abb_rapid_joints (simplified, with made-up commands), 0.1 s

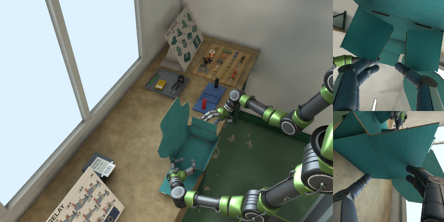R joints 21 10 73 37 -80 -85, 592 -205 898, 50 83 -23, 14 18 97, 77, tips 0 -47 145, 12 46 147, -12 46 147. L joints 7 13 58 86 -54 166, 578 57 895, 0 -98 -20, 99 3 -16, 33, tips 0 23 142, 12 -28 145, -12 -27 145. Torso joints 717. Base. Camera 249 864 2243, 32 -58 -75, -88 -48 0
T_ROB_R: MoveAbsJ [21.2,9.9,73.5,37.3,-79.6,-85.1], v10, fine, tool0;
T_ROB_R: g_MoveTo 76.5;
T_ROB_R: Set_thumb [0.0,-47.4,145.4];
T_ROB_R: Set_index [11.5,46.4,146.6];
T_ROB_R: Set_middle [-11.5,46.1,146.7];
T_ROB_L: MoveAbsJ [7.1,12.7,57.8,85.9,-53.5,165.8], v10, fine, tool0;
T_ROB_L: g_MoveTo 33.2;
T_ROB_L: Set_thumb [0.0,22.8,142.1];
T_ROB_L: Set_index [11.5,-27.7,144.9];
T_ROB_L: Set_middle [-11.5,-27.4,145.2];
Set_torso [716.8];
Set_base [0.0,0.0,0.0];

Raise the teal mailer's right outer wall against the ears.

T_ROB_R: MoveAbsJ [21.1,9.9,73.4,37.2,-79.5,-84.9], v10, fine, tool0;
T_ROB_R: g_MoveTo 77.0;
T_ROB_R: Set_thumb [0.0,-47.8,145.3];
T_ROB_R: Set_index [11.5,46.5,146.7];
T_ROB_R: Set_middle [-11.5,45.7,146.6];
T_ROB_L: MoveAbsJ [7.2,13.3,56.5,86.3,-53.5,165.0], v60, fine, tool0;
T_ROB_L: g_MoveTo 47.5;
T_ROB_L: Set_thumb [0.0,34.0,145.2];
T_ROB_L: Set_index [11.5,-33.3,146.4];
T_ROB_L: Set_middle [-11.5,-33.5,146.2];
Set_base [-0.1,0.0,0.0];
